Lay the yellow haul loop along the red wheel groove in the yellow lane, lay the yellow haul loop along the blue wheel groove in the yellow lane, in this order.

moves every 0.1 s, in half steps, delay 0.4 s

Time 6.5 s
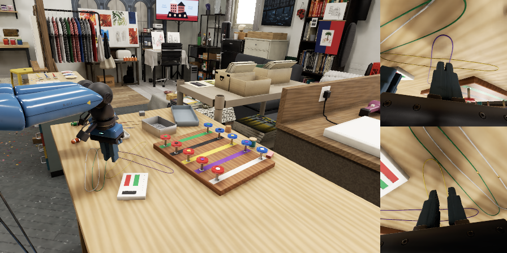C523 R438609429503599514404500527018e390540357 L438608457552582477540500592002e342552425

R502526506486498504500
R502520504492500502500
R500516500
R498512498500500500500
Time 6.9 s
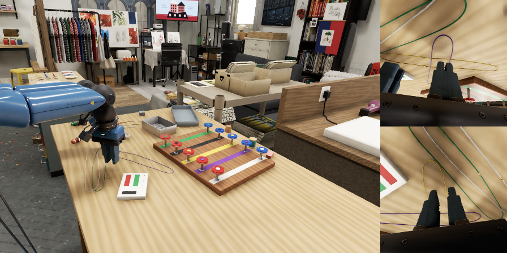C523 R439613430501600505404500527018e394535364 L438608457552582477540500592002e342552425

R500508500
R500504500
hold
hold
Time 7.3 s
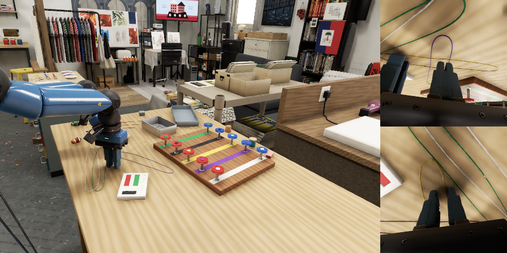C523 R439618431500600500404500527018e397532369 L438609457552582477540500592002e342552425

R498500494500498500500 L506508496
R496500488500496500500 L514514490
R496500484500496500500 L516516488
R496502484500494500500 L514516490
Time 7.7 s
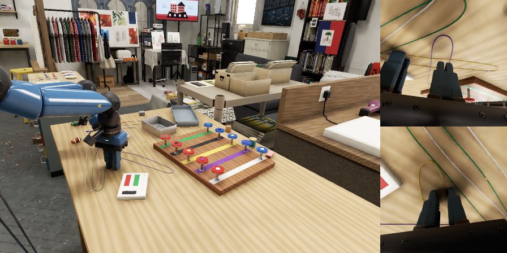C523 R439618431500600500404500527018e397531369 L438608457552582477540500592002e342552425

R496502484500494500500 L512518492500500498500
R494502482500492500500 L510518494
R494502480498492500500 L508516496
R494502482498492500500 L504514496
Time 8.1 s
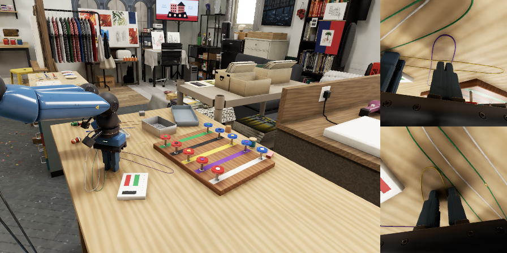C523 R438618428500600500403500523018e395534365 L441612455552582477540500592002e343552426

R496504488500494500500 L502510498
L500506500
hold
R500504498 L500506500
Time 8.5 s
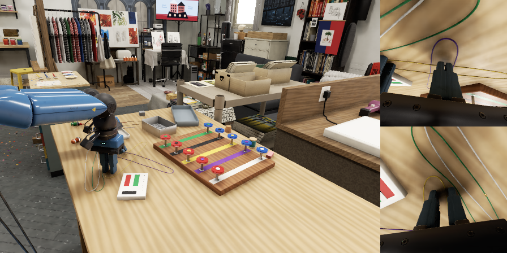C523 R437618424500600500402500518018e393537362 L442616454553582477540500592002e344552427

hold
hold
R500504498500500500490
hold
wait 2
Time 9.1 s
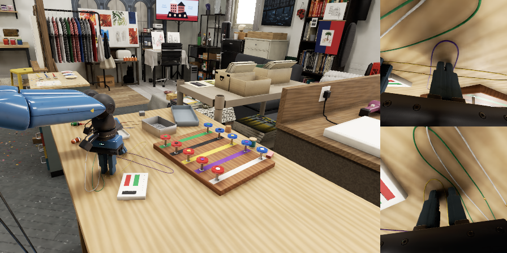C523 R437618424500600500401500516018e393538361 L442616454553581477540500592002e344552427

hold
hold
hold
hold
